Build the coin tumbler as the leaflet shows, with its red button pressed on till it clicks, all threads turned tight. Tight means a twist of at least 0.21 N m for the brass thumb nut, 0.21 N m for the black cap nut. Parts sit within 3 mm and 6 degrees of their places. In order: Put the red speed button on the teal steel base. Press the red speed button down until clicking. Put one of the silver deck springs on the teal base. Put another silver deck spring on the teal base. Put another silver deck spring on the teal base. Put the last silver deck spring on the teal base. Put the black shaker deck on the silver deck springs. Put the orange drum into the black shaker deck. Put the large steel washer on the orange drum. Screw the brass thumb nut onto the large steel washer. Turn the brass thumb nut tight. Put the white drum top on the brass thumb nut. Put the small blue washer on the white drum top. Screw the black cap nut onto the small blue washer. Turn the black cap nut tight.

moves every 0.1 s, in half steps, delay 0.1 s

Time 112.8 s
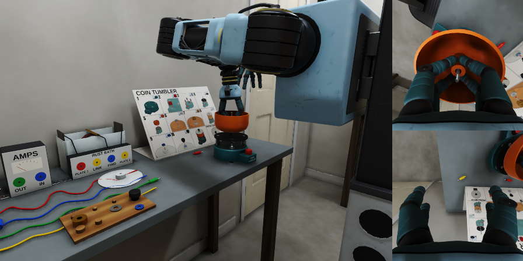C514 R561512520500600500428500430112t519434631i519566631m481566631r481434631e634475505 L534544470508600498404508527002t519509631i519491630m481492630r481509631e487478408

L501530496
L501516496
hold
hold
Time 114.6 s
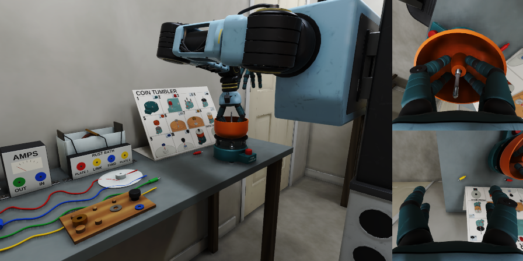C514 R561512520500600500428500430112t519434631i519566631m481566631r481434631e634475505 L534548470508600498404508527024t518520631i519480631m481480631r481520631e487480409

L501434496
L500416498
L498406498
L500404498
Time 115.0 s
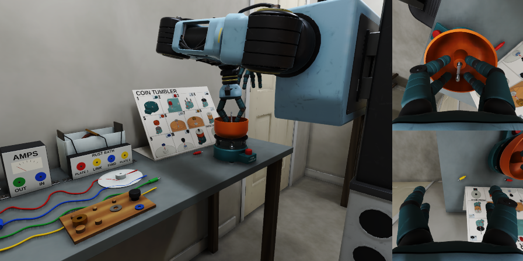C514 R561512520500600500428500430112t519434631i519566631m481566631r481434631e634475505 L534538470508600498404508527024t518520631i519480631m481480631r481520631e487474408

L501416496
L501434496
L501460496
hold
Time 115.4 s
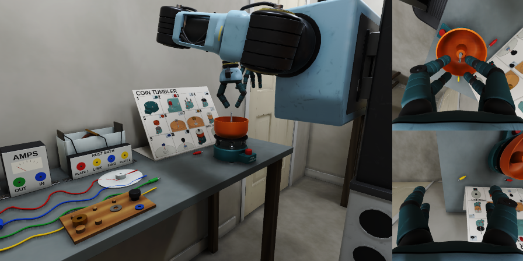C514 R561512520500600500428500430112t519434631i519566631m481566631r481434631e634475505 L534525470508600498404508527024t518520631i519480631m481480631r481520631e488469407

hold
L498498498
hold
hold
B499496504
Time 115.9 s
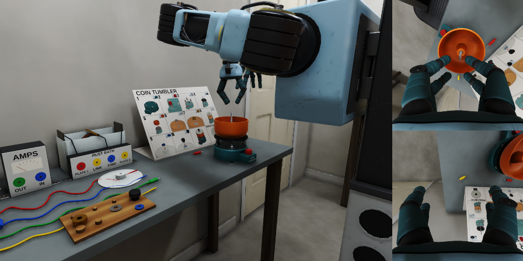C514 R561512520500600500428500430112t519434631i519566631m481566631r481434631e634475505 L534523470508600498404508527024t518520631i519480631m481480631r481520631e488469407

B496485516
B492471530
B489461540
B489460541
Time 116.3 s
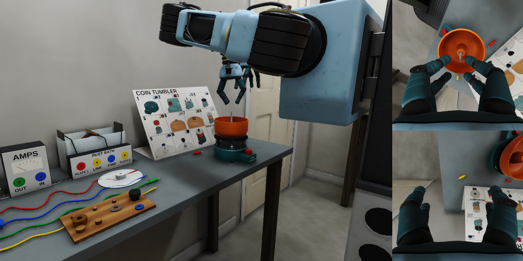C514 R559512521500600500432500426112t519434631i519566631m481566631r481434631e634475514 L536523470508600499403508522024t518520631i519480631m481480631r481520631e496469405

B491467534
L497500497 B495482519
hold
hold
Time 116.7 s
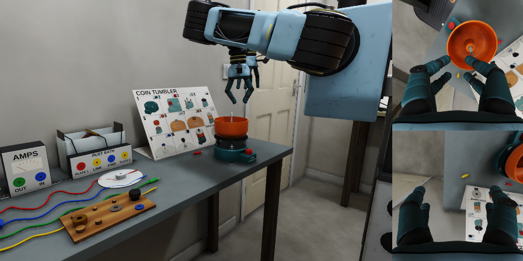C514 R561512526500600499439499421112t519434631i519566631m481566631r481434631e633474521 L542523473507600499401508514024t518520631i519480631m481480631r481520631e503469403

hold
hold
hold
hold
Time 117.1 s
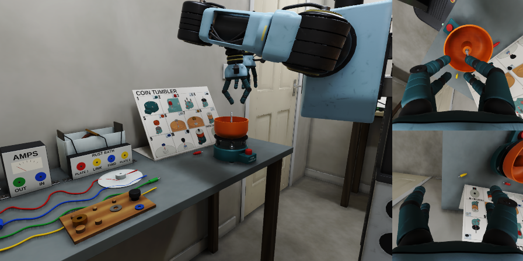C514 R559512525500600500439500421112t519434631i519566631m481566631r481434631e634475521 L540523472508600499401508514024t518520631i519480631m481480631r481520631e503469403

hold
hold
hold
hold
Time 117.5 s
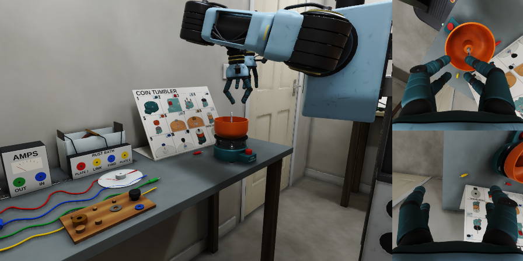C514 R559512525500600500439500421112t519434631i519566631m481566631r481434631e634474521 L540523472508600499401508514024t518520631i519480631m481480631r481520631e503469403

hold
Li500499500m500499500r500501500
Lt500507502i500492502m500492502r500508502
Lt500523504i500477504m500477504r500523504
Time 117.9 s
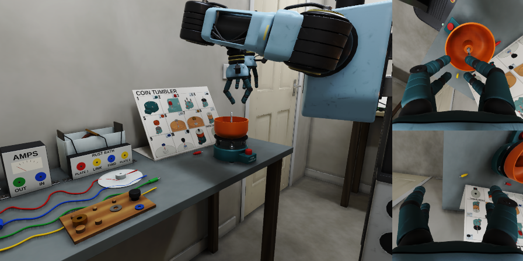C514 R560512525500600500439500421112t519434631i519566631m481566631r481434631e634475521 L540523472508600499401508514025t518521631i519480631m481480631r481520631e503469403

Lt500537502i500463502m500463502r500537502
Lt500538498i500461498m500461498r500539498
hold
hold
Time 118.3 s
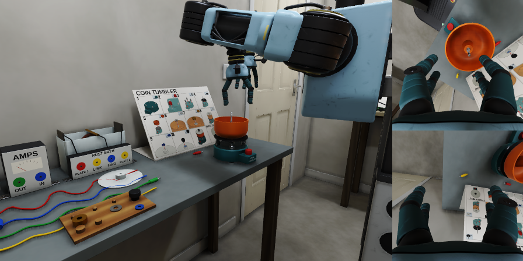C514 R559512525500600500439500421112t519434631i519566631m481566631r481434631e634475521 L540523472508600499401508514098t518559633i519444634m481444634r481556634e503469403

Li500493498
hold
L497498493500498500500t500493500i500507500m500507500r500493500
L487494483500494500500t500488500i500512500m500512500r500488500
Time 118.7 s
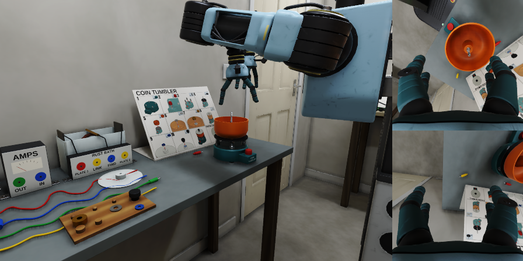C514 R559512525500600500439500421112t519434631i519566631m481566631r481434631e634475521 L540523472508600499401508513112t518564631i519435631m481436631r481564631e503469403

L473492467502486500500t500488500m500512500
L449506443504474501500t500489500i500510500m500511500r500489500
L429524422504462501500t500489499i500511500m500511500r500489500
L414538409503454503500t500489494i500511498m500511496r500489497
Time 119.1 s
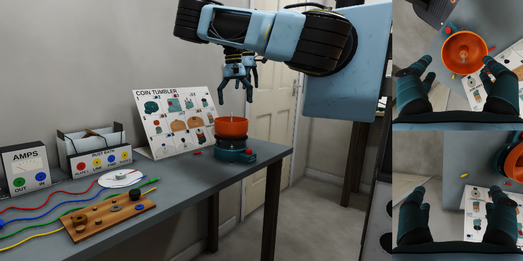C514 R559512525500600500439500421112t519434631i519566631m481566631r481434631e634475521 L533524465507600502400507501084t518549631i519449632m481450631r481550632e497469394

L409546403503452503500t500488488i500511494m500511491r500489492
L410548402502452502500t500484483i500512487m500514485r500487486
L410550402502450502500t500486485i500516482m500515483r500485483
L410548402502450502500t500489489i500513485m500513486r500487486
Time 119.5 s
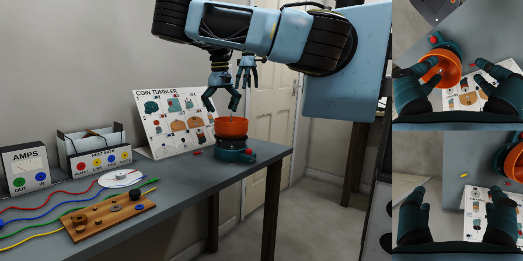C514 R559512525500600500439500421112t519434631i519566631m481566631r481434631e634475521 L519532450505600506403506475050t519531615i519464622m481466619r481535620e489472375

L408548399501450504500t500492493i500510488m500509490r500491489
L408548399501450504500t500497497i500508493m500507494r500493493
L408548401501452504500t500497499i500502497m500502497r500498497
L410550402501452504500t500499500i500503498m500503499r500497498
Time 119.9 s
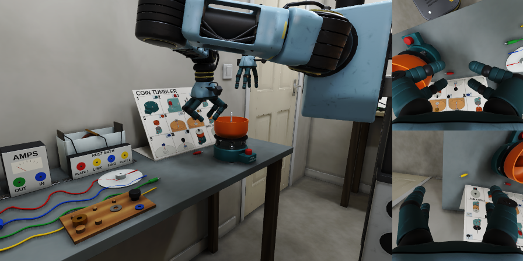C514 R559512525500600500439500421112t519434631i519566631m481566631r481434631e634475521 L503540434501600508414505449033t519524609i519475610m481476609r481525610e487476355

L410550402501452504500t500497499m500502499e515526397
L410548402501450504500t500495498i500506497m500506497r500494497e522522402
L410548402501450506500t500501500i500501500m500501500r500499500
L409548403501450506500t500502500
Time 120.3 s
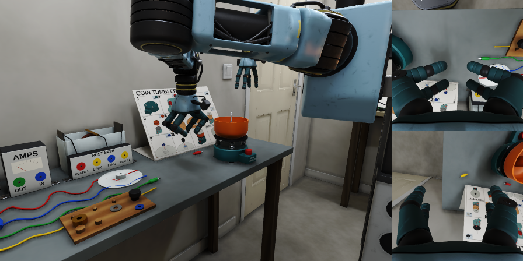C514 R559512525500600500439500421112t519434631i519566631m481566631r481434631e634475521 L489548418497600509432505427026t519520608i519478608m481479608r481521608e490480337

L409548403499450506500t500503501
L407548403499450506500
L407548403499450506500
L408548401499450506500m500499500
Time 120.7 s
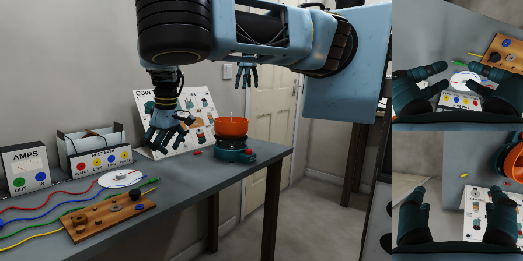C514 R559512525500600500439500421112t519434631i519566631m481566631r481434631e634475521 L473556402492599508455503411030t519523609i519477609m481478609r481523609e496485325

L409548403499450506500
L409548403497450505500
L409548405497452505500e511504480
L411546406497452505500
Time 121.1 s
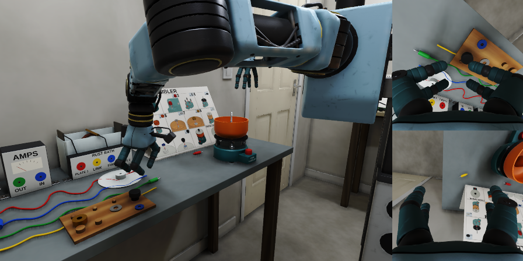C514 R559512525500600500439500421112t519434631i519566631m481566631r481434631e634475521 L459564386489599504481502402030t519523609i519477609m481477609r481523609e500487319

L417544413499456506500
L437546434499466506500
L460544458497478505500
L480532479
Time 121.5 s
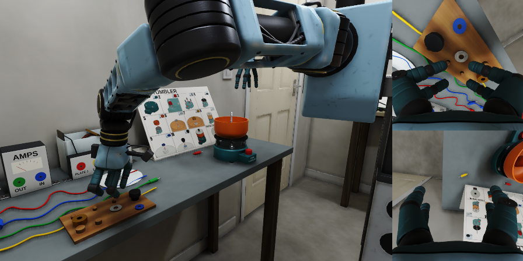C514 R559512525500600500439500421112t519434631i519566631m481566631r481434631e634475521 L447572374486599500502501400030t519523609i519477609m481477609r481523609e500488319

hold
hold
hold
L502498500502500500500
hold
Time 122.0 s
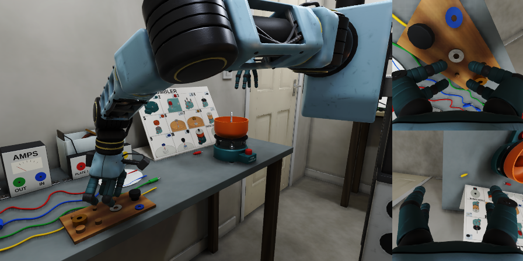C514 R559512525500600500439500421112t519434631i519566631m481566631r481434631e634475521 L446574373485599499504500400030t519523609i519477609m481477609r481523609e499489319

hold
hold
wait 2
L503498503
hold
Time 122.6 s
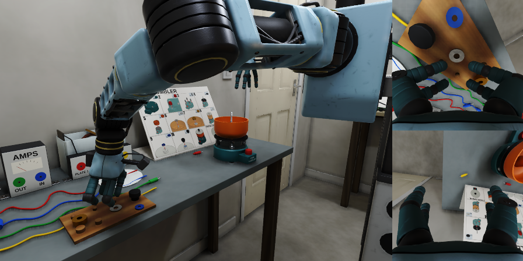C514 R559512525500600500439500421112t519434631i519566631m481566631r481434631e634475521 L446574373485599500504500400030t519523609i519477609m481477609r481523609e499489319

hold
hold
L502502500
L504514501
L505526503
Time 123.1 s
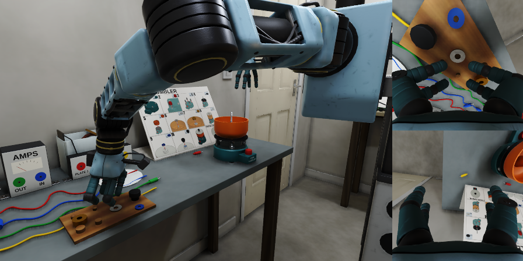C514 R559512525500600500439500421112t519434631i519566631m481566631r481434631e634475521 L446574374485599500504500400030t519523609i519477609m481477609r481523609e499489320

L505530503
L503526503
L502516498
hold
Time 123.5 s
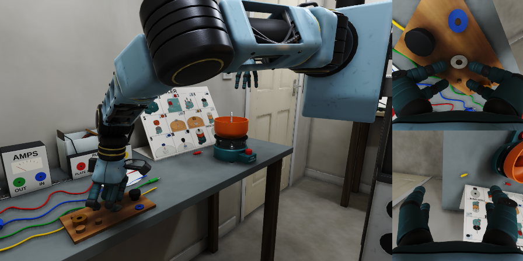C514 R559512525500600500439500421112t519434631i519566631m481566631r481434631e634475521 L447579374485599500504500400030t519523609i519477609m481477609r481523609e498490321

hold
hold
Lt500495500i500505500m500505500r500495500
hold
Lm500505500r500495500
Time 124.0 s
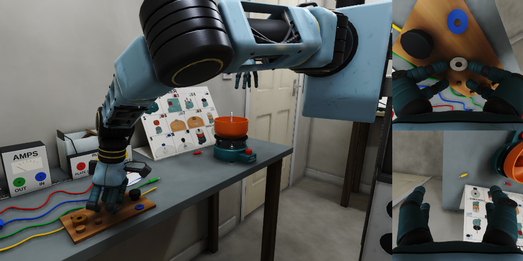C514 R559512525500600500439500421112t519434631i519566631m481566631r481434631e634475521 L447579374485599500504500400025t519520609i519479609m481480609r481520609e498490321

Lt500495500i500505500m500505500r500495500
Lt500495500i500505500m500505500r500495500
Li500505500m500505500r500495500
Lt500501500i500500501m500505500r500495500
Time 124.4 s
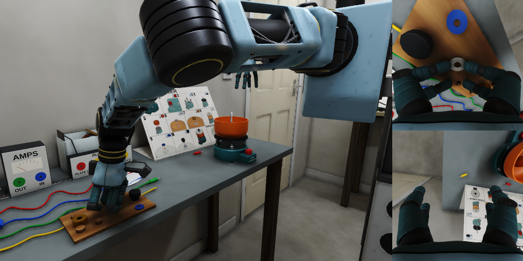C514 R559512525500600500439500421112t519434631i519566631m481566631r481434631e634475521 L447579374485599500504500400016t519515609i519484609m481485609r481515609e498490321

Lt500502500i500499500m500505500r500495500
Lm500505500r500495500
Lm500505500r500495500
Lm500505500r500495500
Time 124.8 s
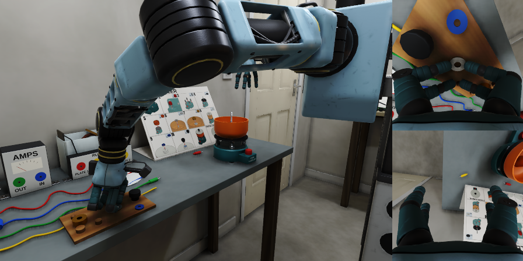C514 R559512525500600500439500421112t519434631i519566631m481566631r481434631e634475521 L447580374485599500504500400017t519517609i519483608m481490609r481509609e498490321

Lm500505500r500495500
Lt500499500i500501500m500501499r500499499
Lt500497499i500504499m500502498r500498498
hold
hold
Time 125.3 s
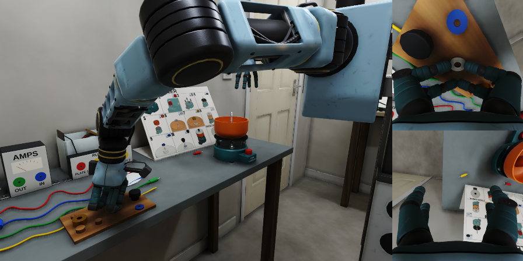C514 R559512525500600500439500421112t519434631i519566631m481566631r481434631e634475521 L447579374485599500504500400016t519516608i519484608m481493609r481507609e498490321

L503476503500504500500i500504498m500503498r500497498
L510452509500512500500t500497499
L532440530500540500500t500498499
L558442550500570500500i500503499m500502499r500498499
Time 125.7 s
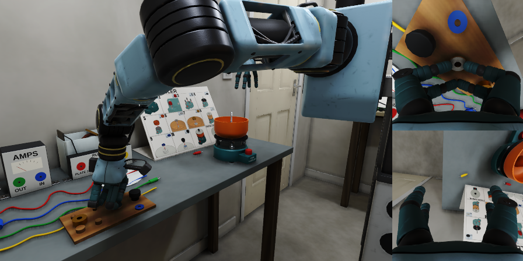C514 R559512525500600500439500421112t519434631i519566631m481566631r481434631e634475521 L447575375485599500500500400015t519516609i519484608m481494608r481506608e500489319

L577450569500594500500i500503498m500502498r500498498
L585454577500604500500i500504498m500503498r500497498
L589456580500610500500t500497498i500505497m500504497r500496497
Re498498500 L589454580500610500500e488486516
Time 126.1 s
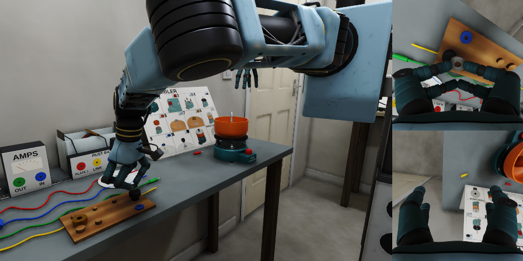C514 R559512525500600500439500421112t519434631i519566631m481566631r481434631e634475521 L459567386487599507451500413015t519516609i519484609m481494608r481506608e501488318

L589454580500612500500t500496498i500506497m500505497r500495497
L588454582500610500500i500506496
L590456582500610500500i500507496
L590456582500610500500
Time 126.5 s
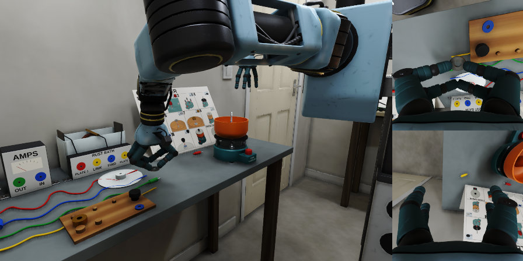C514 R559512525500600500439500421112t519434631i519566631m481566631r481434631e634474521 L473560399493599513409499458015t519515609i519484609m481494608r481506608e498486322

L588456582500612498500
L589456580500612498500
L588456582500612498500e465474580
L588456582500610498500e467468591
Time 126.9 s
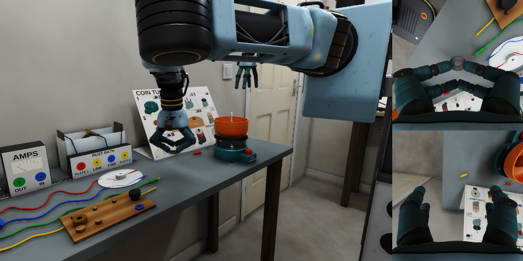C514 R559512525500600500439500421112t519434631i519566631m481566631r481434631e634474521 L487553413502599514402500519015t519516609i519485609m481494608r481506608e492483332

L588456582500610500500e470470598
L588454582500610498500e475474603
L588456582502610498500e481476609
L590456582502610498500
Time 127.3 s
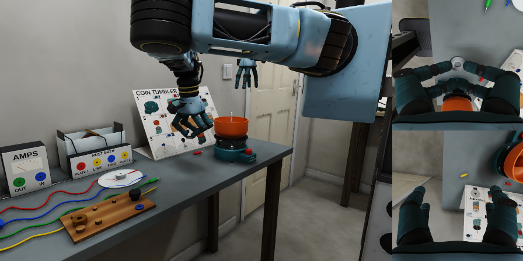C514 R559512525500600500439500421112t519434631i519566631m481566631r481434631e634474521 L501546427510599509432500573015t519516609i519485609m481494608r481506608e487478349

L590456582502610498500
L590454582500610498500
L590456582500610498500
L590456582502610498500
